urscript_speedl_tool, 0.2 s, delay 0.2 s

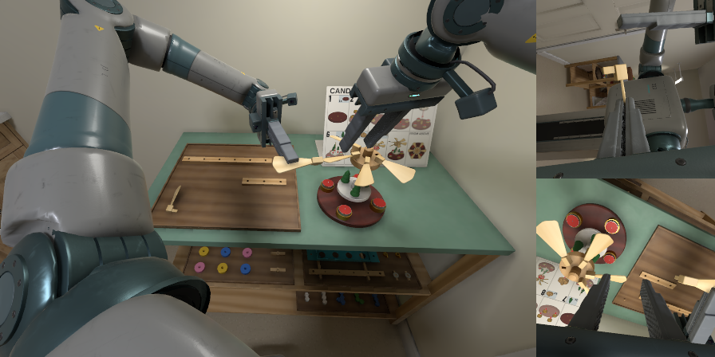R 183 250 374, -8 92 38, -97 2 -24, 45. L 45 271 345, 31 12 -94, 2 -99 -12, 2. Base. Head 40 43. Camera 566, 0 68 73, 100 0 0

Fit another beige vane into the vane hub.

speedl(in_tool([-0.004, 0.055, -0.021, 0.09, -0.15, -1.21]), a=5) # right
rq_move(165) # right
speedl(in_tool([0.000, 0.000, 0.000, 0.00, 0.00, 0.00]), a=5) # left
rq_move(255) # left
set_base([0.000, 0.000, 0.00])
set_head([0.00, 0.00])
